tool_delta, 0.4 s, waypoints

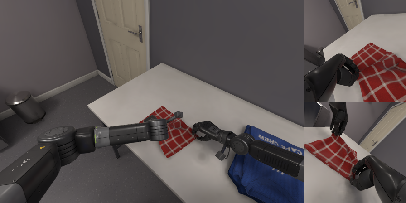R 230 637 393, -25 92 30, -58 -39 72, 18, tips 15 30 125, 21 63 126, 4 63 125, -12 64 122, -27 66 109. L 23 596 398, 21 97 12, 48 0 -88, 0, tips 16 -44 122, 21 -57 125, 5 -56 124, -12 -54 122, -28 -55 109. Base. Head -3 45. Camera 1486, 0 70 71, 100 0 0

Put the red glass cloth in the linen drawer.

R497498491505501500512t500493500i500506500m500506500r500506500l500506500 L500500500t501491497i499508497m500502499r500500500l500499500 B500500500
